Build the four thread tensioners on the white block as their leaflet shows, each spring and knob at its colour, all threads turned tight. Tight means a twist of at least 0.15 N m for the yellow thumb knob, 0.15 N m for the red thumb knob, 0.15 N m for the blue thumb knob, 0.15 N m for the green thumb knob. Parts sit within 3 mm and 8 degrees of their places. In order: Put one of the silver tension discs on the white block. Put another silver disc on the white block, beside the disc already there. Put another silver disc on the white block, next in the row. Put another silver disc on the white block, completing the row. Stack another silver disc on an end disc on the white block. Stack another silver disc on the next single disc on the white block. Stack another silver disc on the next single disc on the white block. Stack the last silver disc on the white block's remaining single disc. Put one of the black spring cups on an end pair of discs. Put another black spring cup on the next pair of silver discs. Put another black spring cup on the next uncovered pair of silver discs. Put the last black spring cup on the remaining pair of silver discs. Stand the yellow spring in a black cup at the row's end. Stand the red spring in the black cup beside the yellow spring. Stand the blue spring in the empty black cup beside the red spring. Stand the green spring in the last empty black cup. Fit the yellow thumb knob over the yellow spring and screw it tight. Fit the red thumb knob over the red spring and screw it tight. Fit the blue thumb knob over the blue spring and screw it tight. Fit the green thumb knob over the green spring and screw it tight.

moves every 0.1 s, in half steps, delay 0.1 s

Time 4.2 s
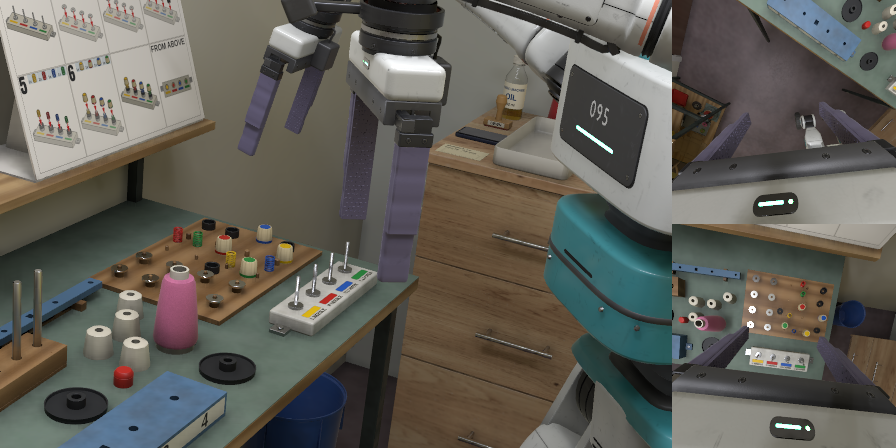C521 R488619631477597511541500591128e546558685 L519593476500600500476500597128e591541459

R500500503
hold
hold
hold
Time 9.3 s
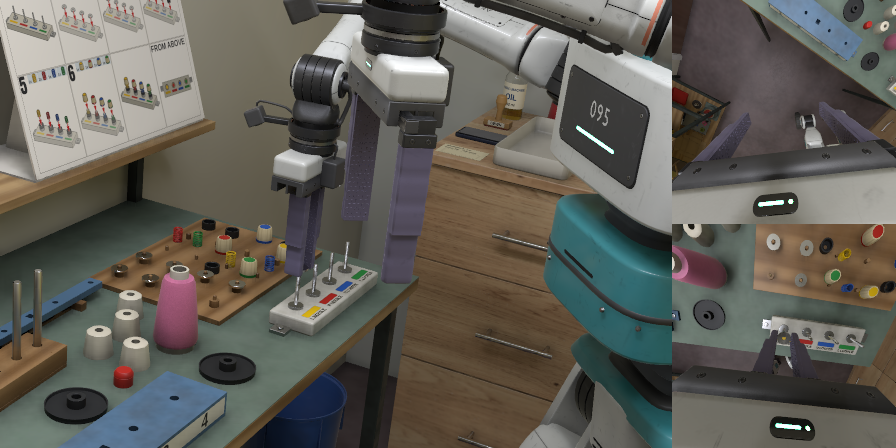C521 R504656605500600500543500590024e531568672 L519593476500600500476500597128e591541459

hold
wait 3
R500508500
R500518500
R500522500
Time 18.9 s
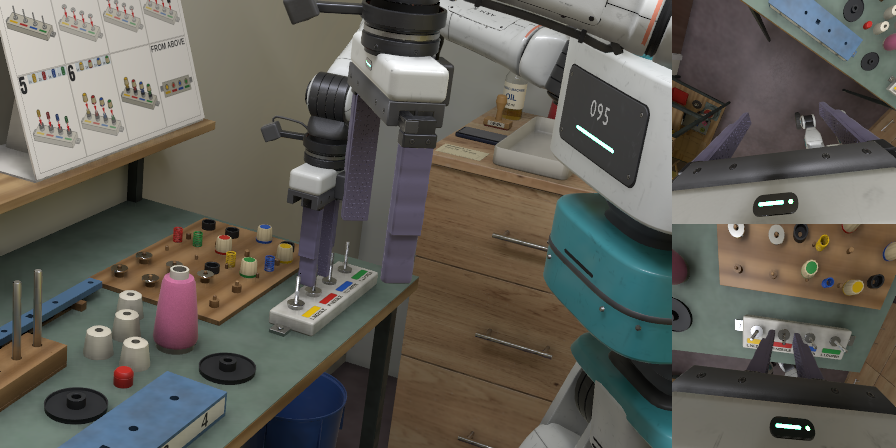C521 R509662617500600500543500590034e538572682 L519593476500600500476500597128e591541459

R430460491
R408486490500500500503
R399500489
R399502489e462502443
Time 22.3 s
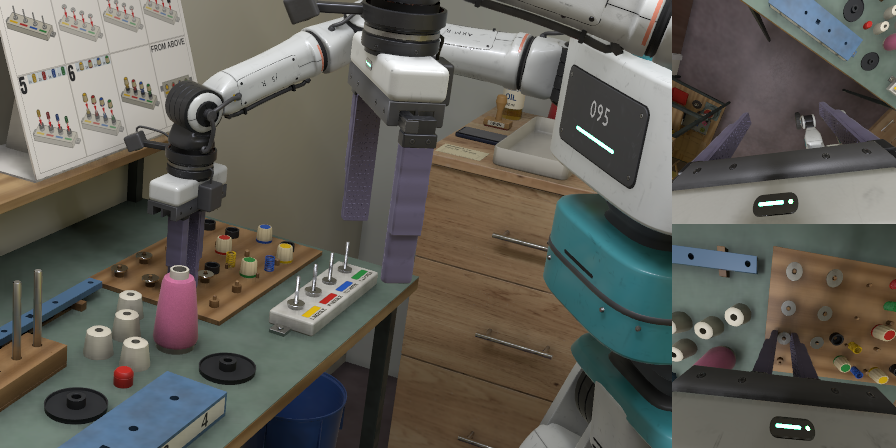C521 R463671612500600500543500590024e522580654 L519593476500600500476500597128e591541459

R514424505e509454519
R530424510
R560448519
R589480530
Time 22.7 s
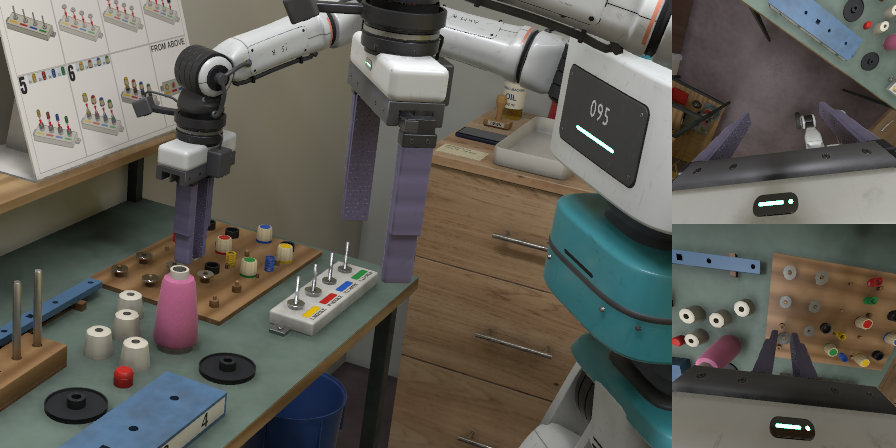C521 R467656614499600500543501590024e526571663 L519593476500600500476500597128e591541459

R603496535500500497500
R606500535
R604502534e553496570
R604502534e555500564
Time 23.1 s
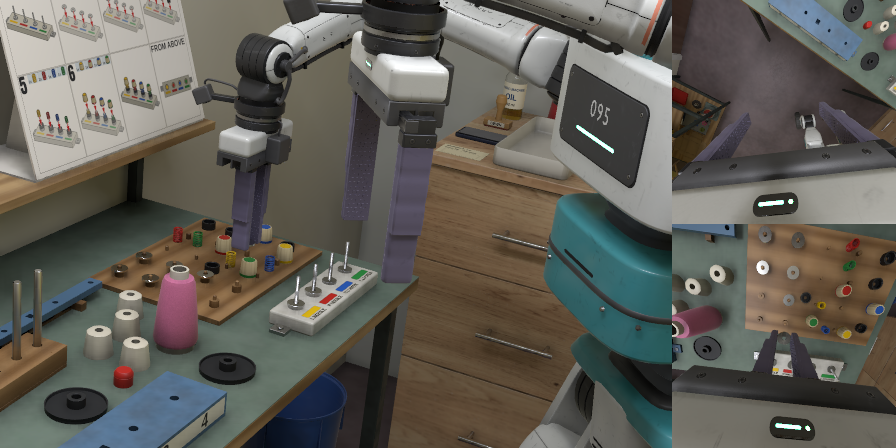C521 R490654621499600500543501590024e537569680 L519593476500600500476500597128e591541459

R604500534e557506561
R599502535
R574508524
R548512515
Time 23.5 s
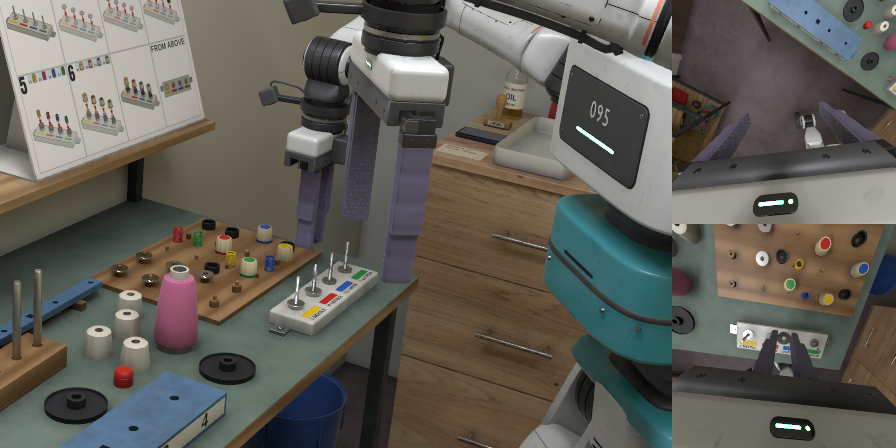C521 R509654627499600500543501590024e547571691 L519593476500600500476500597128e591541459

R521508508
R506504502
hold
R500500500
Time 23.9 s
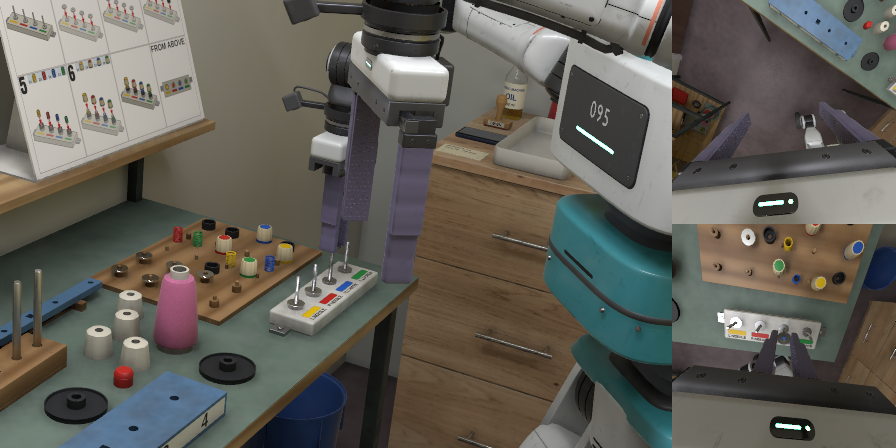C521 R515656629500600500543500590024e551573694 L519593476500600500476500597128e591541459

hold
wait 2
R499508502
R499516502
R500522500
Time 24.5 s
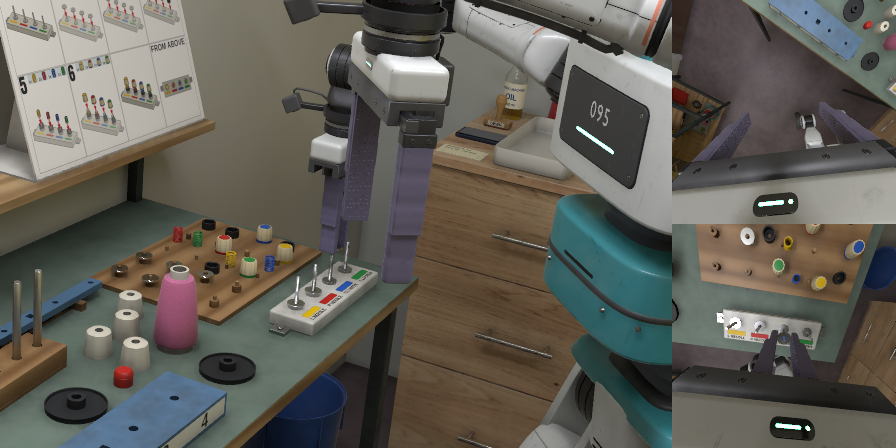C521 R515657629500600500543500590024e550573694 L519593476500600500476500597128e591541459

R500524500
R500534500
R500544500e492520497
R500542500e494520498
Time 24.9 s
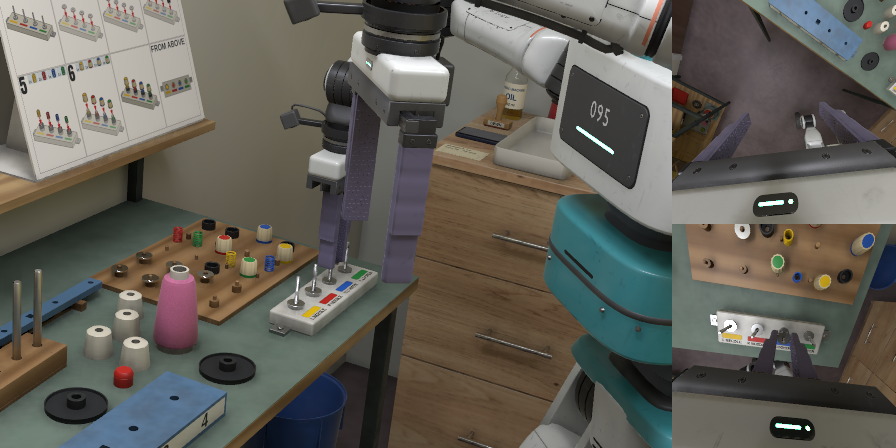C521 R515664630500600500543500590024e549575693 L519593476500600500476500597128e591541459

R500532500
R500516500
hold
R500500500
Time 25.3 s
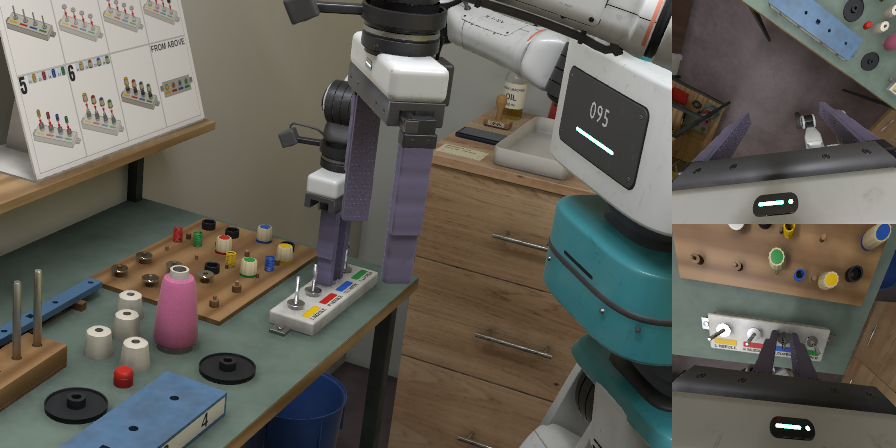C521 R515669629500600500543500590024e548578693 L519593476500600500476500597128e591541460

hold
R500500500500500500510
hold
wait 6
R500478500
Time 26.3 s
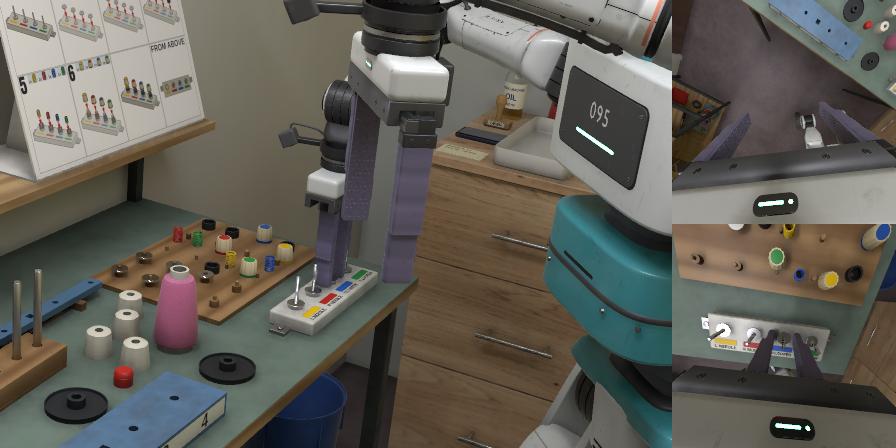C521 R515669630500600500543500590034e548578693 L519593476500600500476500597128e591541460

R497454500
R481438499500506500500
R461438496500514500500
R430460494500522500500
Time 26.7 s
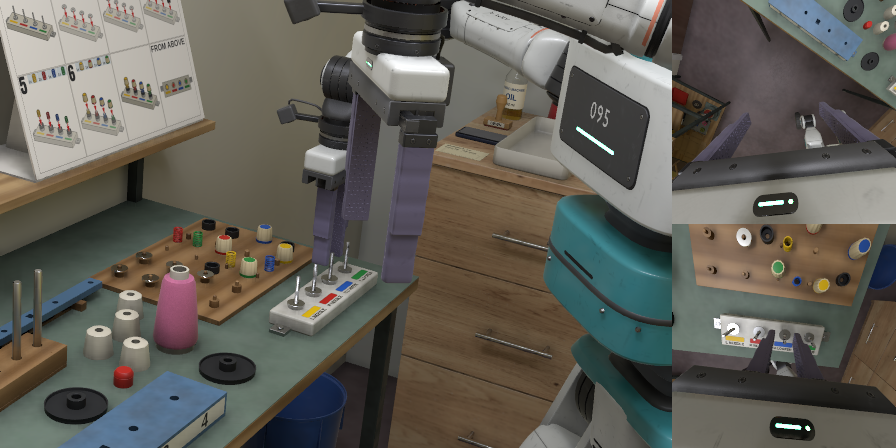C521 R512659629500600500546500589034e549576693 L519593476500600500476500597128e591541460

R409486493500530500503
R399498493500532500500e451486452
R399500493500532500500e450488446
R399500493500534500500e451492442
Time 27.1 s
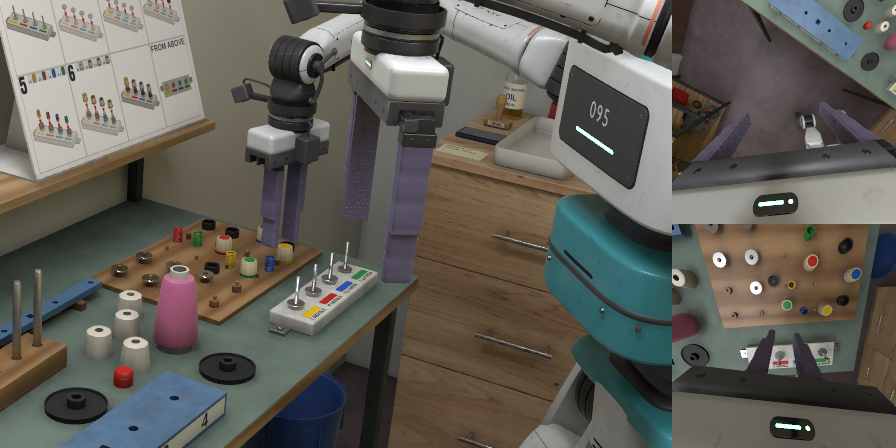C521 R493655628500600500564500577034e541573686 L519593476500600500476500597128e591541460

R403506494502534501500
R413522494500528503500
R429540495500522503500
R458546499500514503500
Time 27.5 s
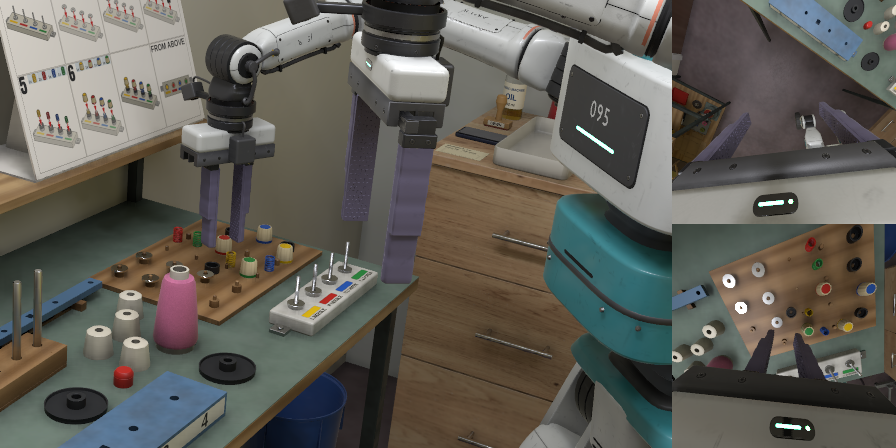C521 R473658626501600500580499560037e531573673 L519593476500600500476500597128e591541459

R484542501
R499526502
hold
R500502500
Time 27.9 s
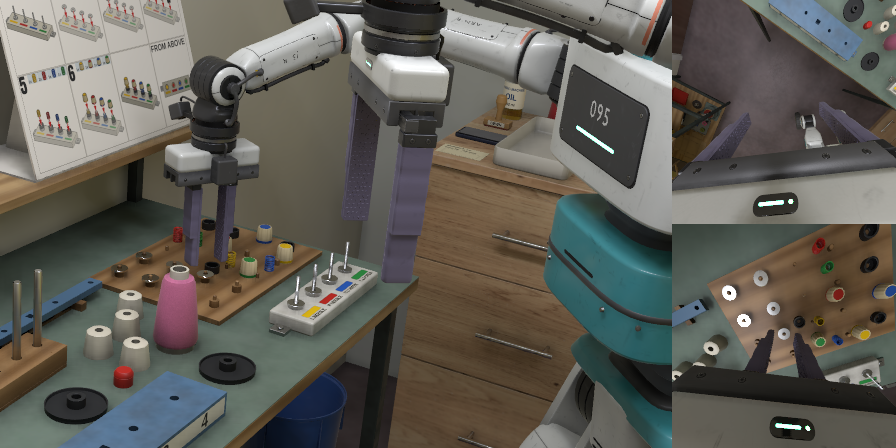C521 R469665626500600500582500557037e528577668 L519593476500600500476500597128e591541459

hold
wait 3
R500512500
R500524500
R500528500
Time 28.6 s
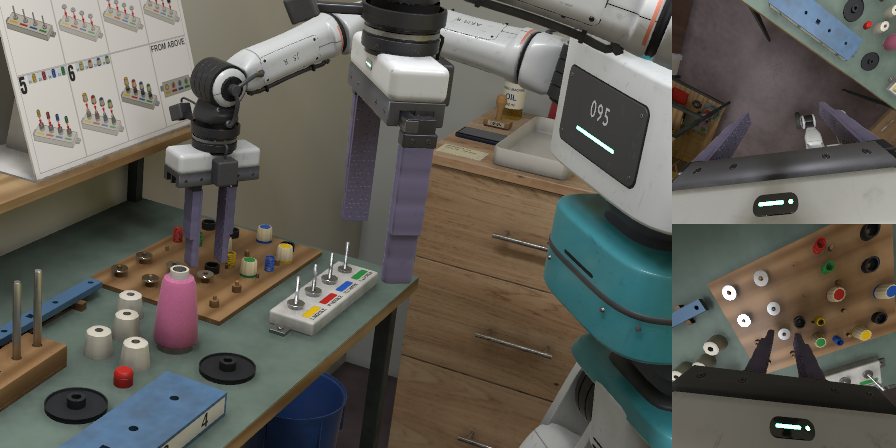C521 R469667626500600500582500557037e528578668 L519593476500600500476500597128e591541459

R500522500
R502514501
hold
R500500500
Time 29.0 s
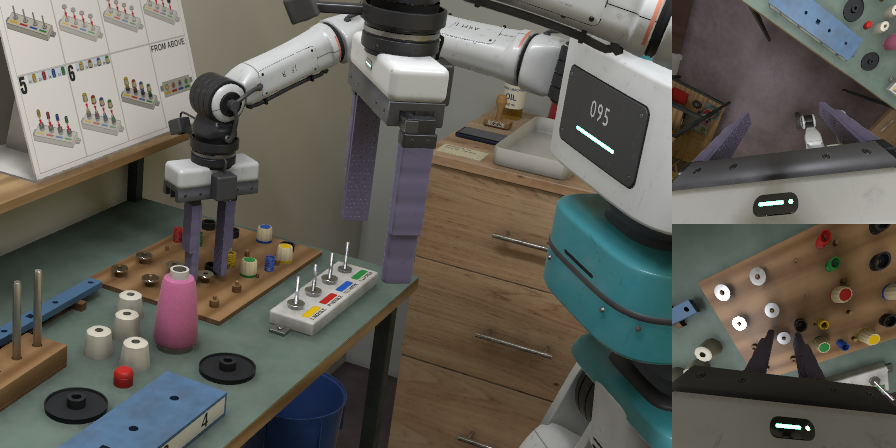C521 R469671626500600500582500557037e527580668 L519593476500600500476500597128e591541459

R498500499500500500463
hold
hold
hold
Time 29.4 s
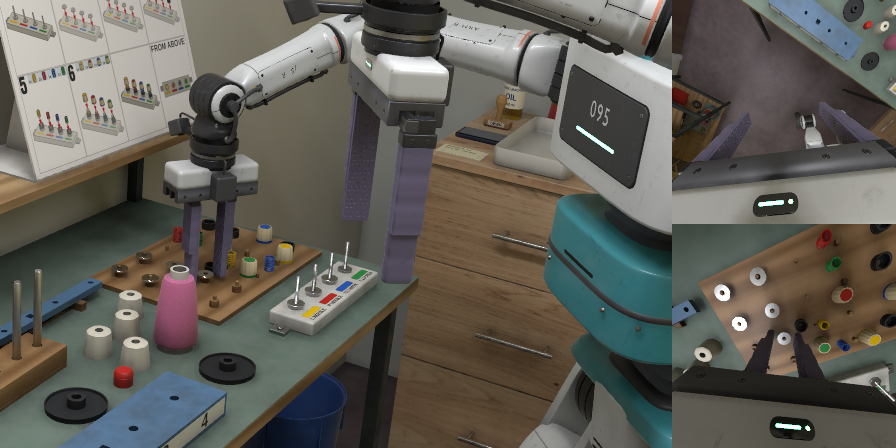C521 R469671626500600500582500557037e527580668 L519593476500600500476500597128e591541459

hold
hold
hold
hold
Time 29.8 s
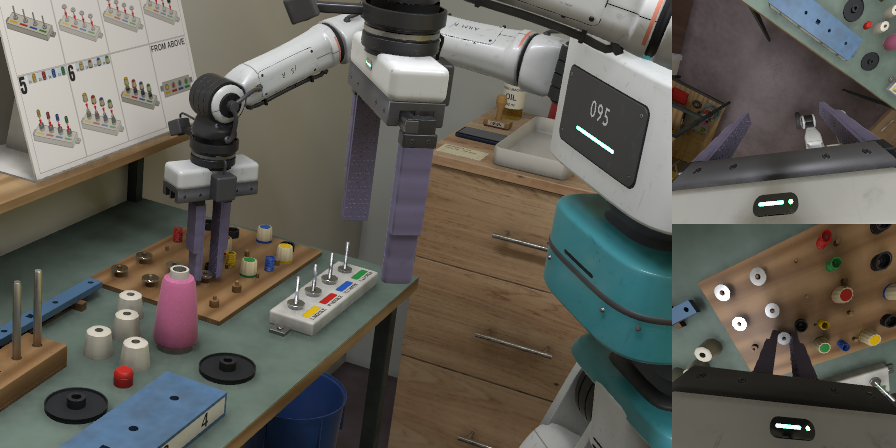C521 R469671626500600500582500557022e527580668 L519593476500600500476500597128e591541459

R500474500
R502446501
R512426504500496500500
R530424510500492500500
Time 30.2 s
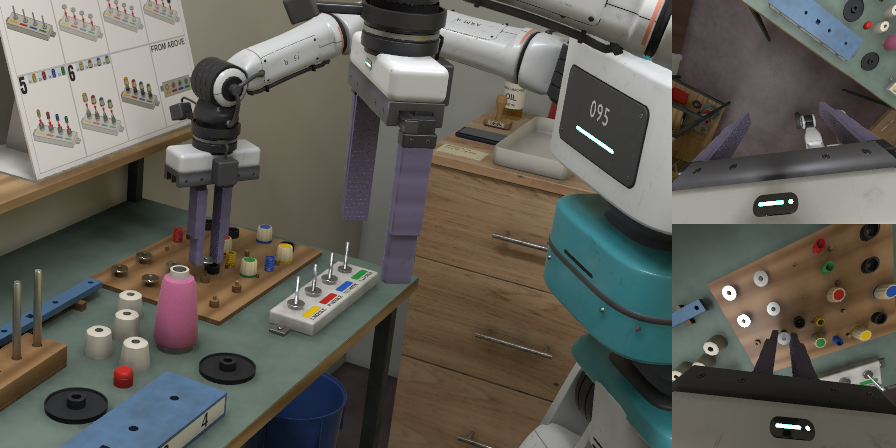C521 R470661627500600500581500558022e529576670 L519593476500600500476500597128e591541459

R560448519500484500500e538472553
R587478526500474497500e552484568
R602496530500470497500e557498568
R604500531500470497500e562506567
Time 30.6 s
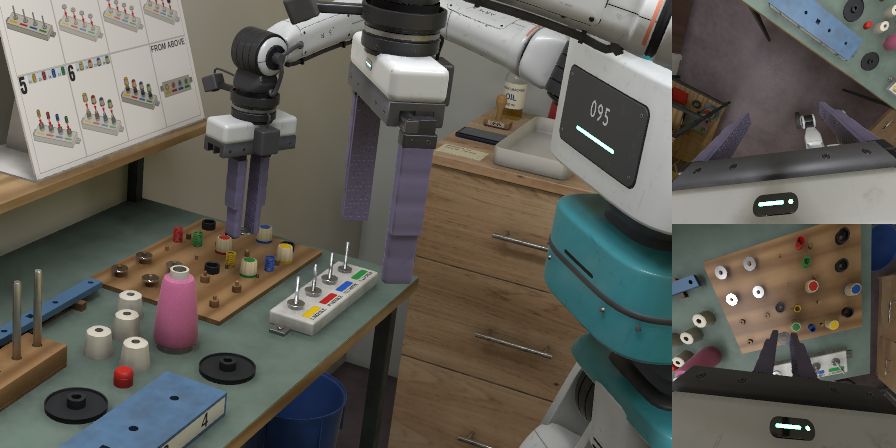C521 R484654631499600500573501569022e536572680 L519593476500600500476500597128e591541459

R605502532501470498500
R605502532501470498500
R604502531502470497500
R596504528501472496500
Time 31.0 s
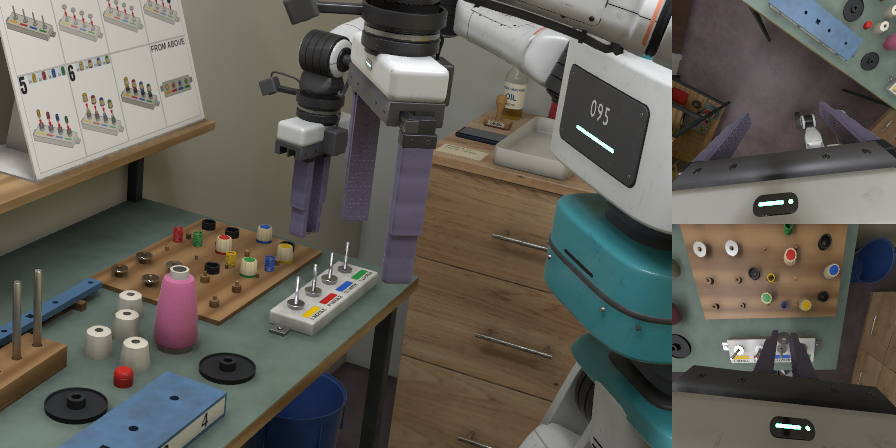C521 R507654638499600500555501583022e551575695 L519593476500600500476500597128e591541459

R574508521500478497500
R547512514501486498500
R523508506
R508504503501498498500
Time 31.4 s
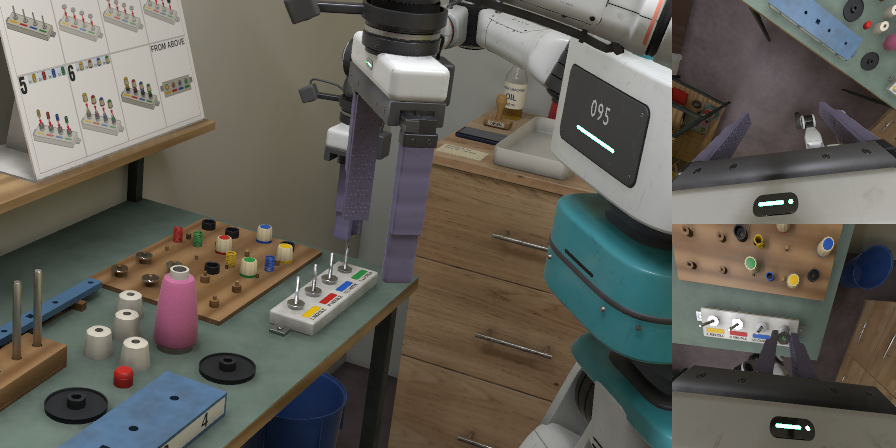C521 R521656641499600500543500590022e564580702 L519593476500600500476500597128e591541459

hold
hold
hold
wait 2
R498508499
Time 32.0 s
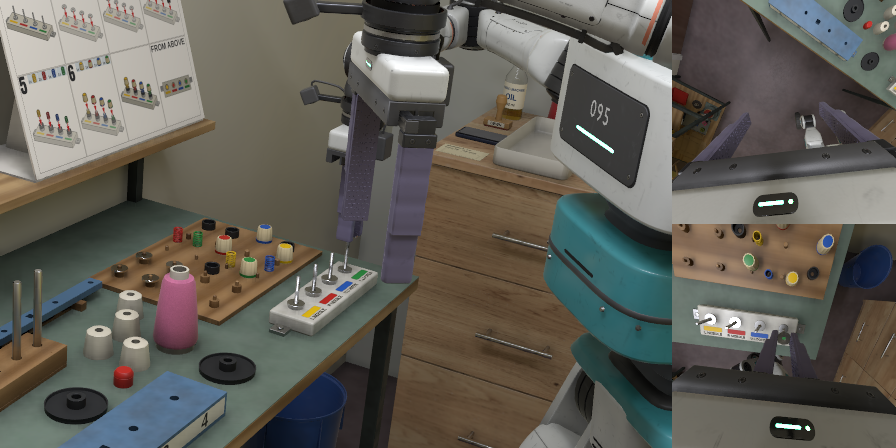C521 R521656642500600500543500590022e564580703 L519593476500600500476500597128e591541459

R498516499
R500520500
R500524500
R499534502
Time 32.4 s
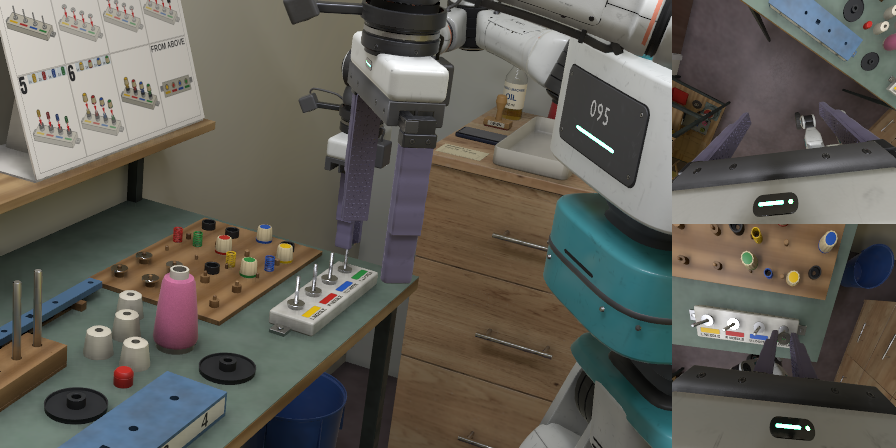C521 R521660642500600500543500590022e563581702 L519593476500600500476500597128e591541459

R500544500
R500542500
R500532500
R500516500
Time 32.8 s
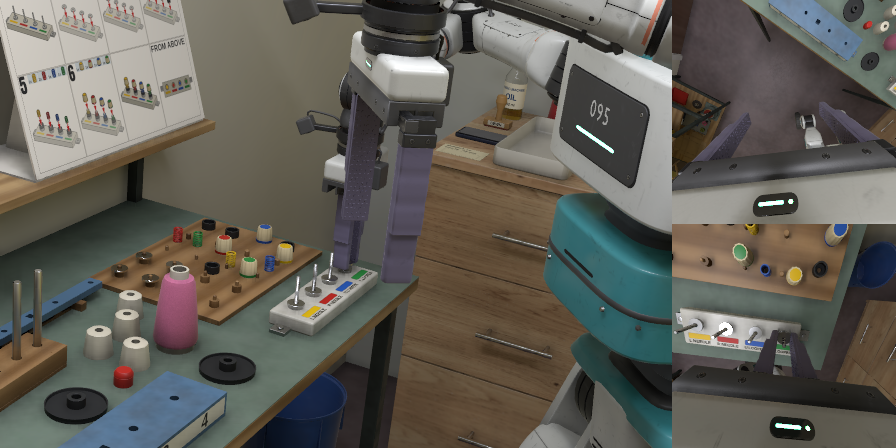C521 R521668642500600500543500590022e562582701 L519593476500600500476500597128e591541459

R500504500
hold
hold
R500500500500500500512
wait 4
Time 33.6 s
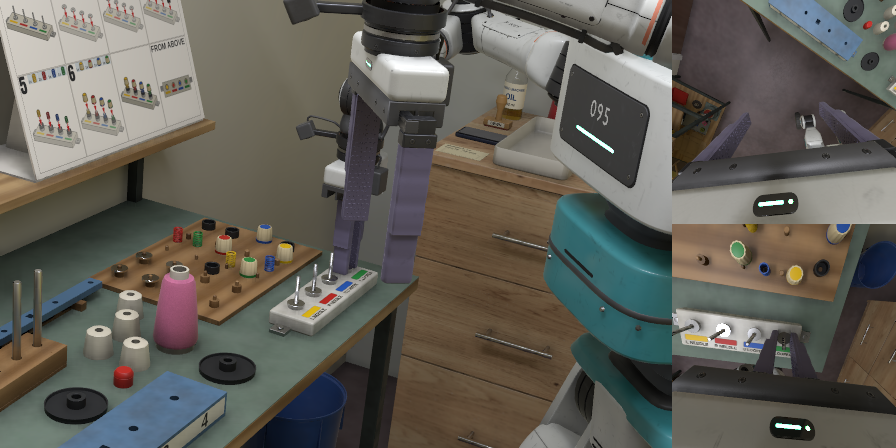C521 R521669642500600500543500590028e562582701 L519593476500600500476500597128e591541459

hold
hold
hold
R500476500
R496448499
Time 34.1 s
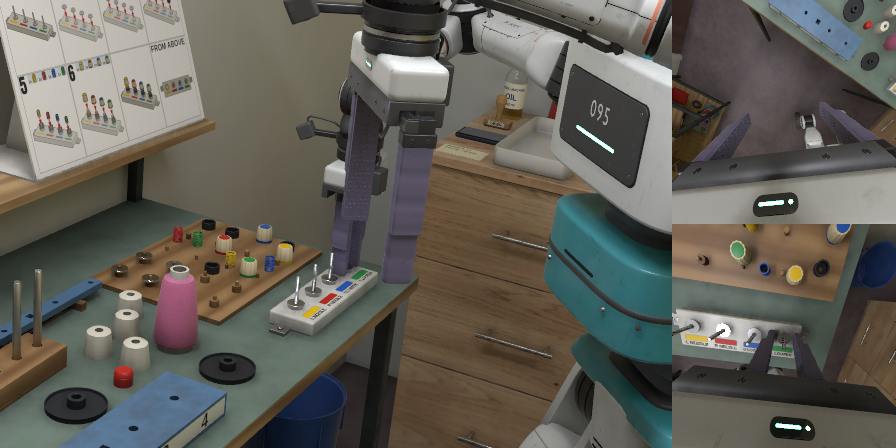C521 R521669642500600500543500590034e562582701 L519593476500600500476500597128e591541459

R479434492
R456438485500500503500
R426460476502500504500e446468468
R406486469504500505500e426466452
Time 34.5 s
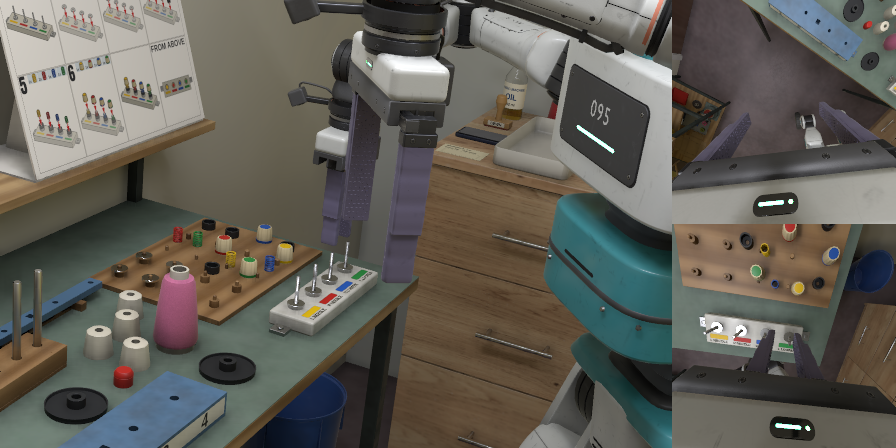C521 R514656639498600500543501590034e560580701 L519593476500600500476500597128e591541459

R396498466504500508500e424472442
R396502466504500508500
R396500466503500507500
R397502465501500508500
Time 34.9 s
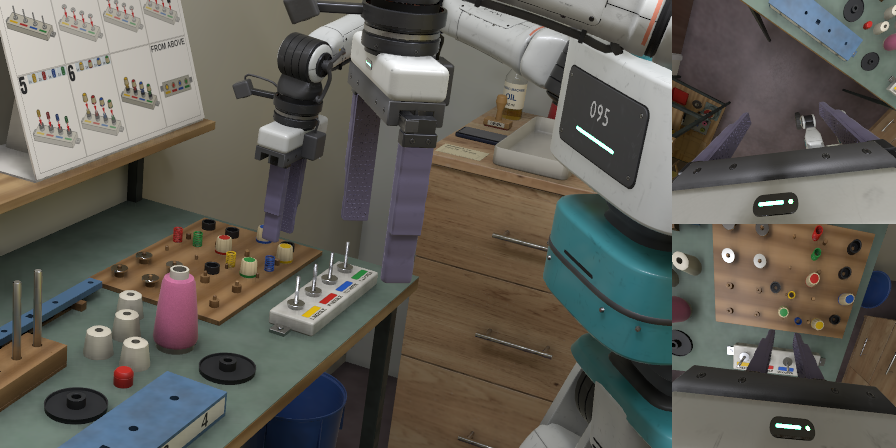C521 R489655631494600504543499590034e541573685 L519593476500600500476500597128e591541459

R395500464503500510500
R396500466503500510503e447496427
R396500466503500510500e450498422
R397506468503500510500
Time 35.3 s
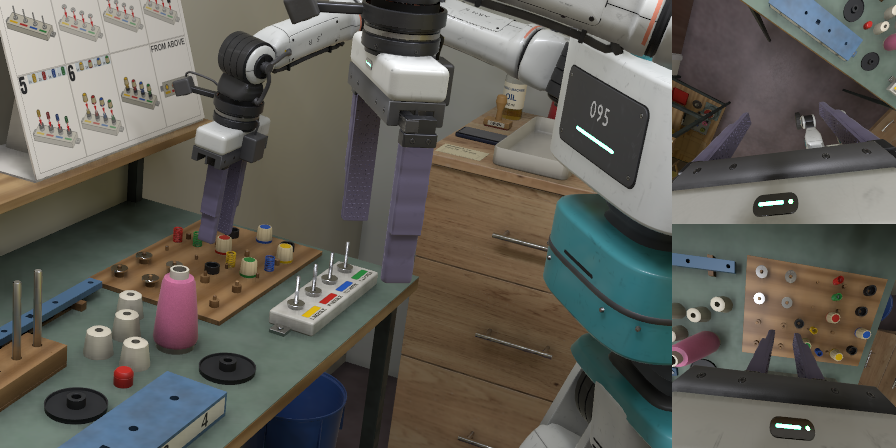C521 R469655625489599505543500590034e531572673 L519593476500600500476500597128e591541459

R408522470
R423538476503500507500
R452546488
R481544496
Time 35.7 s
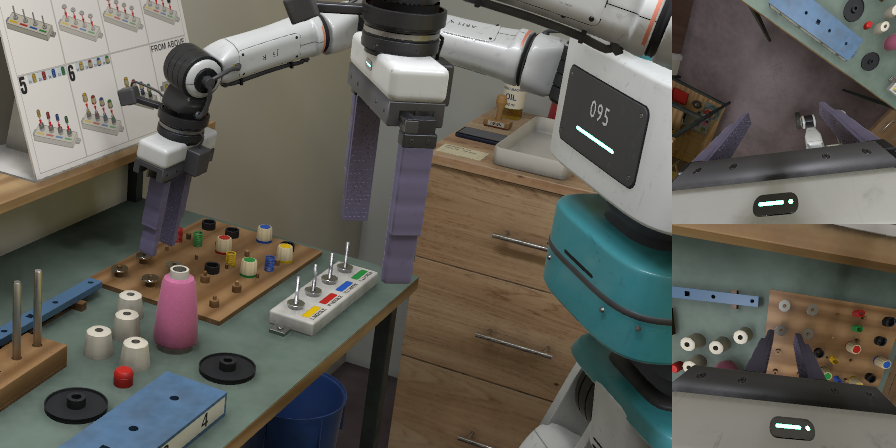C521 R451660618486599507543499590037e522577656 L519593476500600500476500597128e591541459

R494528501
hold
R500502500
hold
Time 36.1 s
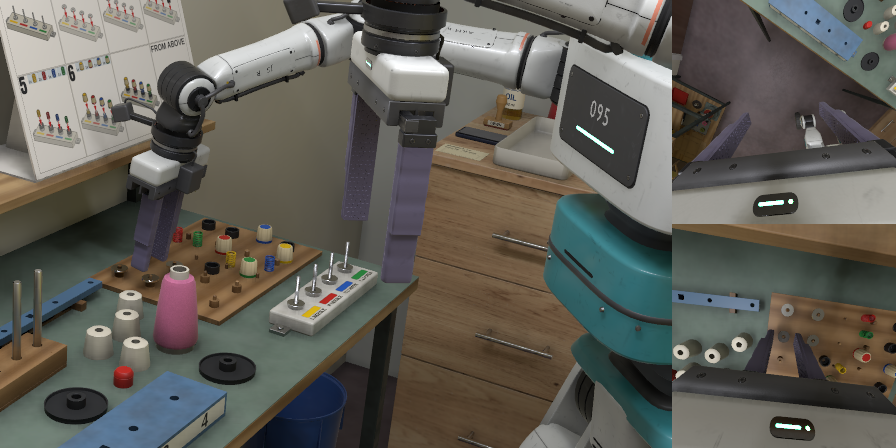C521 R450665618485599508543500590037e521580653 L519593476500600500476500597128e591541459

hold
hold
hold
R500512500
R502526501
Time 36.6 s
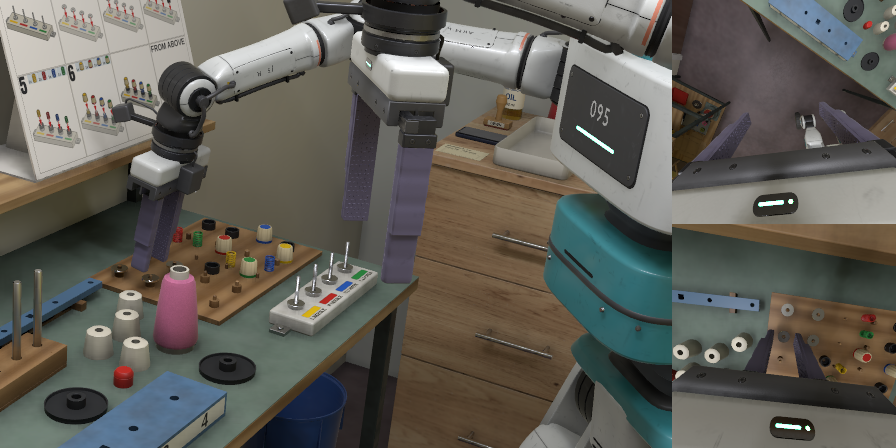C521 R450665618484599507543500590037e521580653 L519593476500600500476500597128e591541459

R502530501
R500526503
R500516500
hold
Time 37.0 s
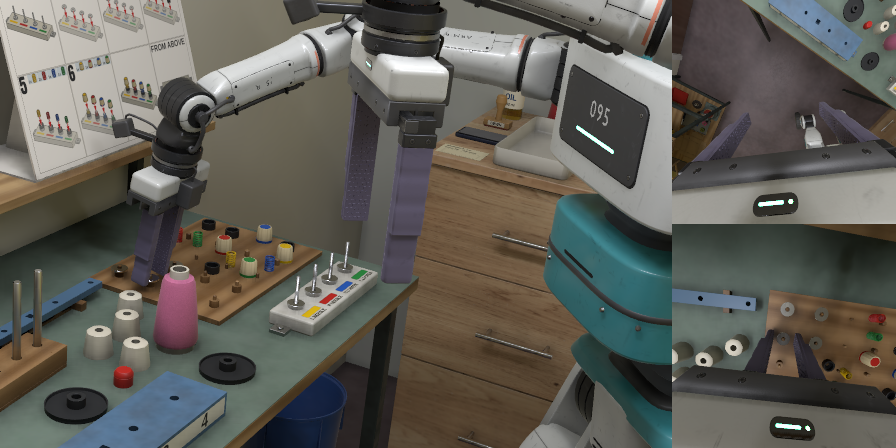C521 R450671619485599507543500590037e521583652 L519593476500600500476500597128e591541459

R500500500
R500500500500498500463
hold
R500500500500500500500
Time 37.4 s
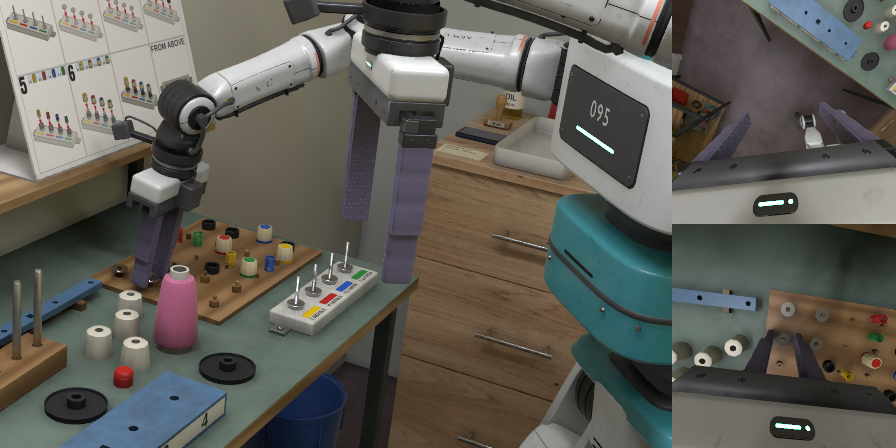C521 R450671618484599507542500591031e521583653 L519593476500600500476500597128e591541459

hold
hold
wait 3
R500474500
R503446500
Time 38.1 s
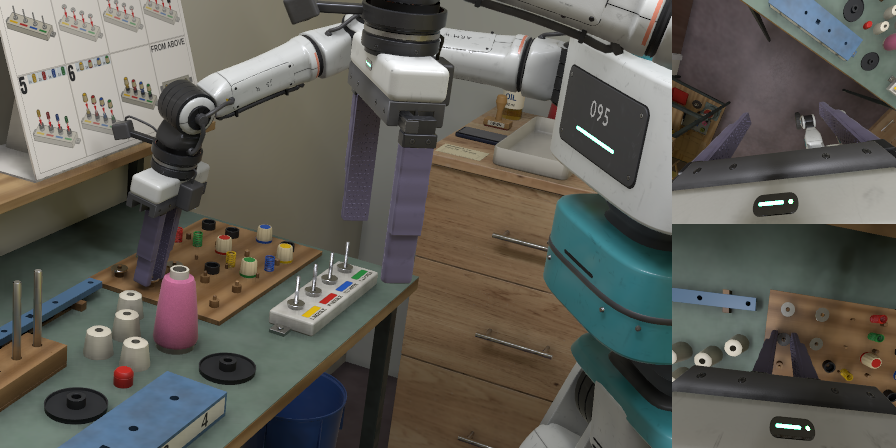C521 R450671619484599507543500591024e521583652 L519593476500600500476500597128e591541459

R512424497
R530424492
R562448486
R591480480e523466546
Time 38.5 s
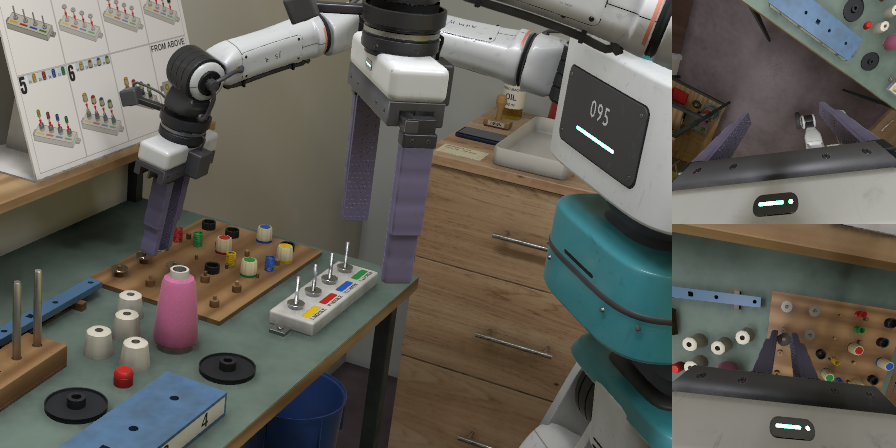C521 R455655617484598507542500591024e524574660 L519593476500600500476500597128e591541459

R604496476
R606500473
R606502473
R605502475
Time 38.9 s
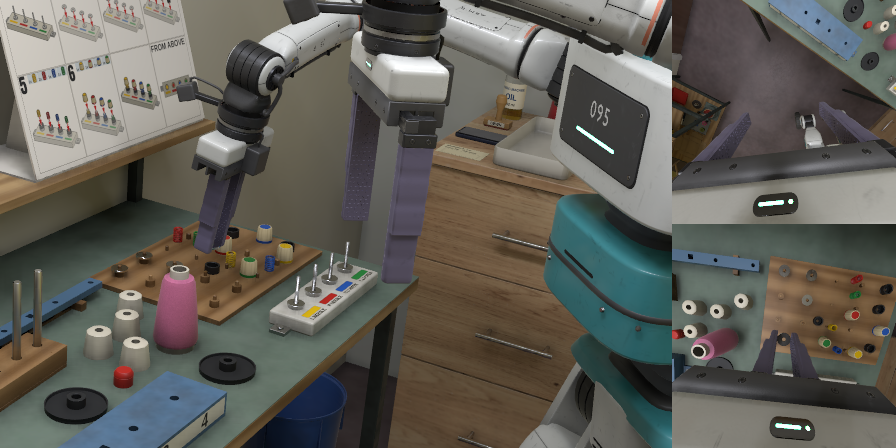C521 R474654613483598507542500591024e528570667 L519593476500600500476500597128e591541459

R605502475
R599502476e507488507
R576508481
R549512486
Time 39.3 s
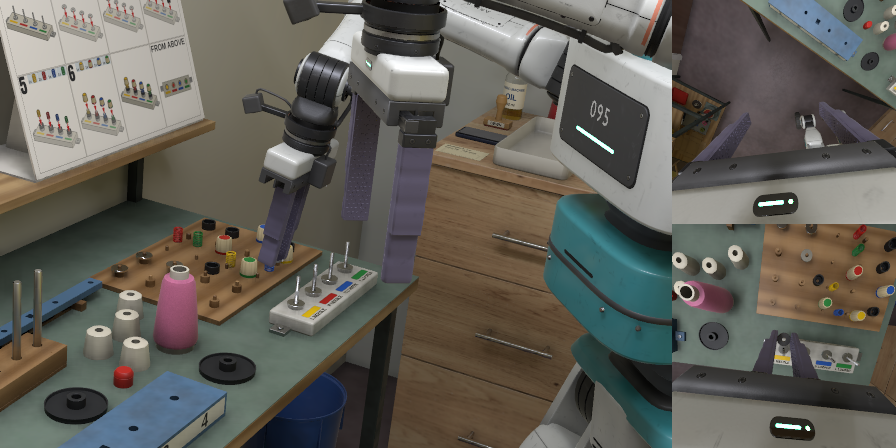C521 R498654607483598507542500591024e531567671 L519593476500600500476500597128e591541459

R525510493
hold
hold
hold
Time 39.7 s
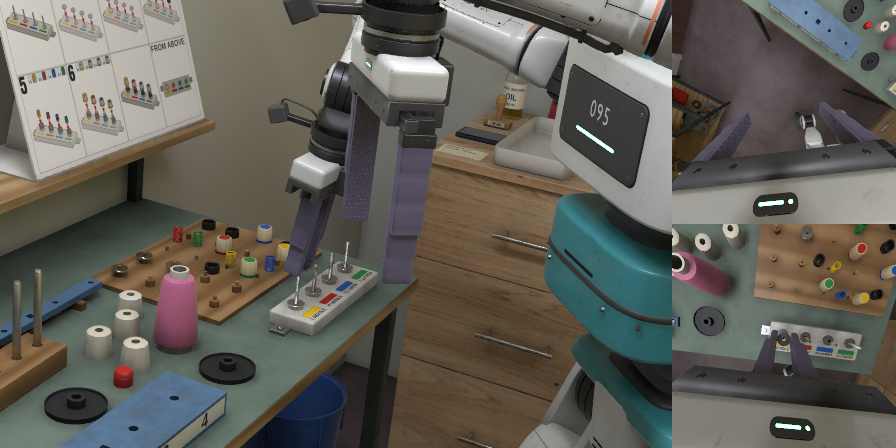C521 R503656606484598507543500591024e531568671 L519593476500600500476500597128e591541459

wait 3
R498508499
R500516497
R501520498
R500522500
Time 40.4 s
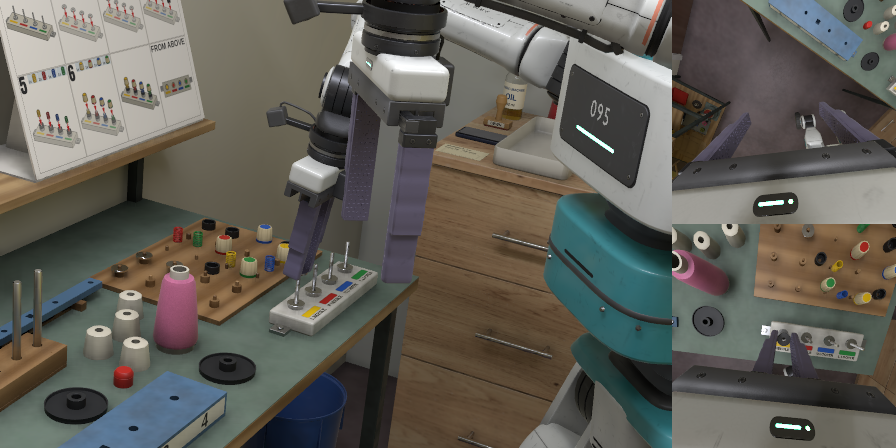C521 R503657605485599507543500591024e530569670 L519593476500600500476500597128e591541459

R500532500
R500540500
R499538502
R500530500
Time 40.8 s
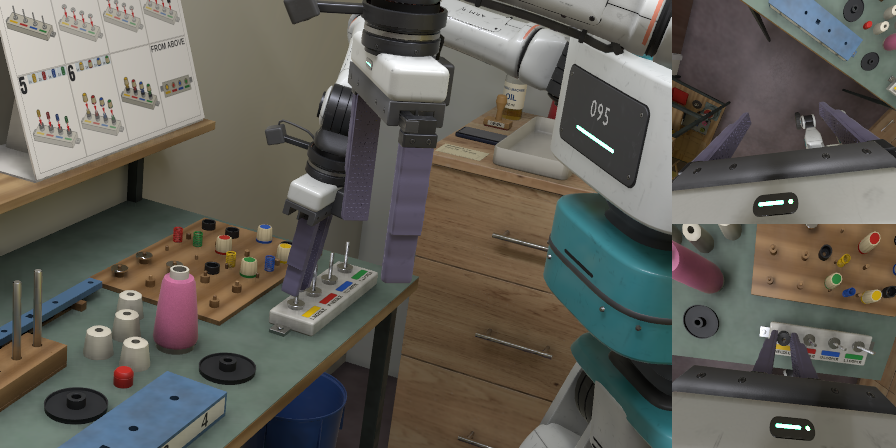C521 R503664605485599508543500590024e529572669 L519593476500600500476500597128e591541459

R501516498
R500506500
hold
hold
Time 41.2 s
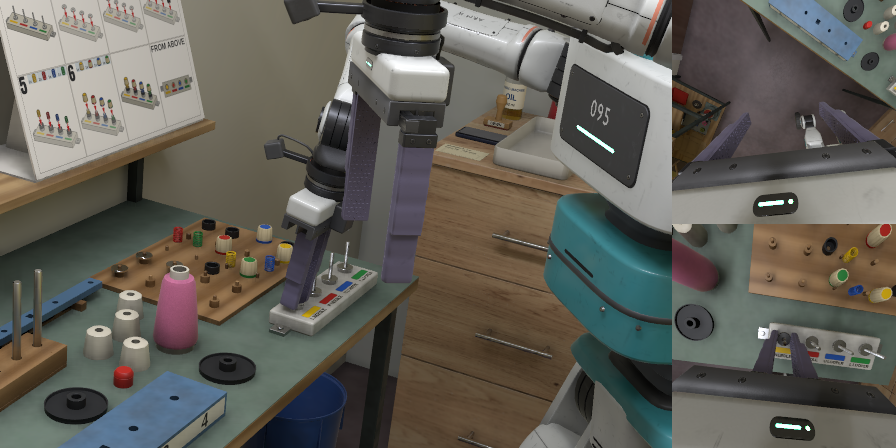C521 R503668605484598507542500591024e528574668 L519593476500600500476500597128e591541459

R500502500500500500510
hold
hold
hold
hold
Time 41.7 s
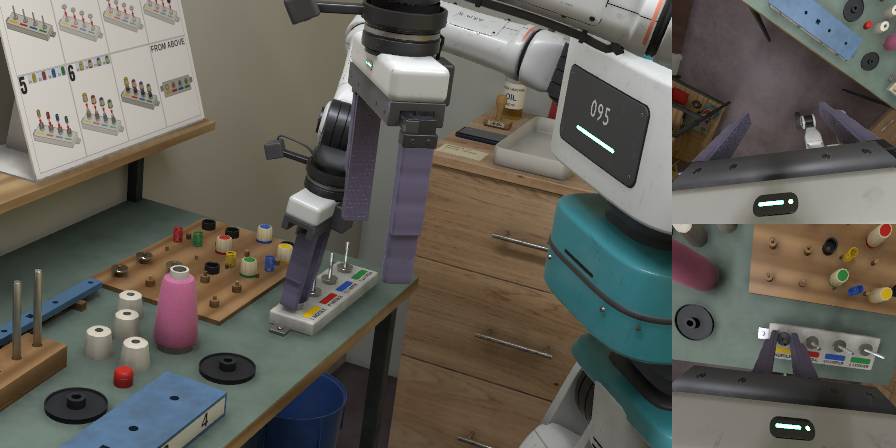C521 R503668605484598507542500591033e528574668 L519593476500600500476500597128e591541459

hold
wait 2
R499472502
R493446503
R470438508500500503500e511468508
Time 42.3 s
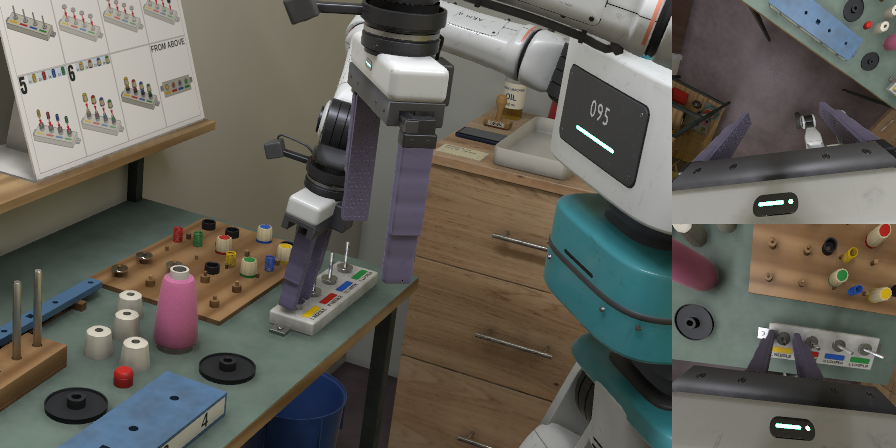C521 R503666605484599507543500591034e529573669 L519593476500600500476500597128e591541459

R441446517502500504500
R415466525504500505500
R398488532504500508500
R390500532504500508500
